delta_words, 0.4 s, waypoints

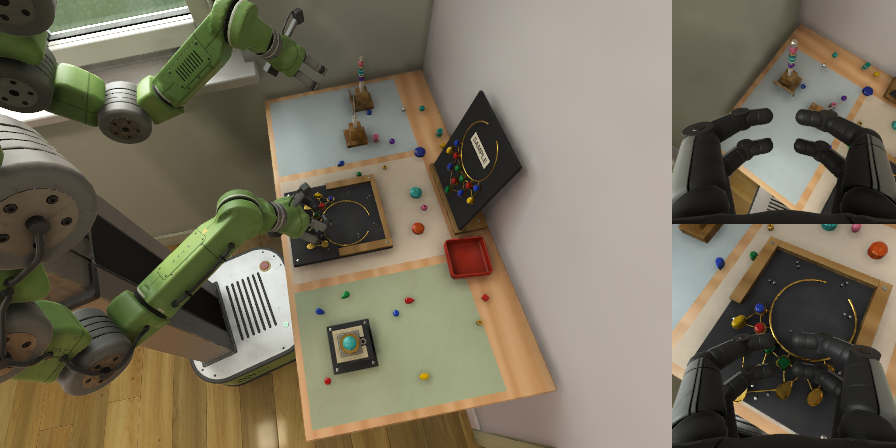R -108 766 403, 47 80 37, 63 0 -78, 16, tips 18 -16 131, 18 16 131, -18 16 131, -18 -16 130. L -110 603 713, 42 82 40, 69 0 -73, 22, tips 18 19 130, 18 -19 131, -18 -19 131, -18 19 131. Base. Camera 804, -8 89 45, 100 8 0

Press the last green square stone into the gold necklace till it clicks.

R right 5 away 5 tipaway 0 close 10t500505500i500495500m500495500r500505500 L right 1 tipaway 0 open 1t500501500i500500500m500500500r500500500 B500500500
